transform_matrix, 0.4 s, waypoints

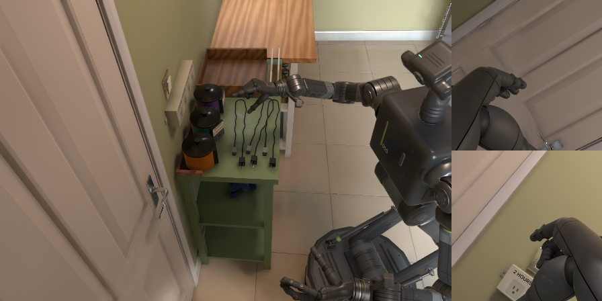R 484 -365 1145, 88 9 -47, 46 11 88, 72, tips 15 -12 123, 15 105 124, 6 44 74, -10 40 66, -21 39 60. L 476 300 1141, 55 -82 16, -83 -56 -2, 96, tips 15 12 123, 21 -106 124, 4 -106 125, -13 -107 122, -28 -104 102. Base. Camera 675 698 2056, -7 -68 -73, -98 18 -7
right matrix: -0.136 0.461 0.877 0.484 0.989 0.112 0.095 -0.365 -0.054 0.880 -0.471 1.145; gripper: 0.072; thumb: 0.015 -0.012 0.123; index: 0.015 0.105 0.124; middle: 0.006 0.044 0.074; ring: -0.010 0.040 0.066; little: -0.021 0.039 0.060
left matrix: -0.109 -0.826 0.553 0.476 0.121 -0.564 -0.817 0.300 0.987 -0.022 0.162 1.141; gripper: 0.096; thumb: 0.015 0.012 0.123; index: 0.021 -0.106 0.124; middle: 0.004 -0.106 0.125; ring: -0.013 -0.107 0.122; little: -0.028 -0.104 0.102
base: 0.000 0.000 0.000

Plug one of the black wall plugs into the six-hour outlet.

right matrix: -0.138 0.501 0.854 0.479 0.990 0.084 0.111 -0.362 -0.017 0.861 -0.508 1.136; gripper: 0.062; thumb: 0.015 -0.006 0.124; index: 0.015 0.093 0.126; middle: 0.006 0.043 0.075; ring: -0.010 0.040 0.067; little: -0.021 0.038 0.061
left matrix: -0.110 -0.826 0.553 0.476 0.121 -0.564 -0.817 0.300 0.987 -0.023 0.162 1.141
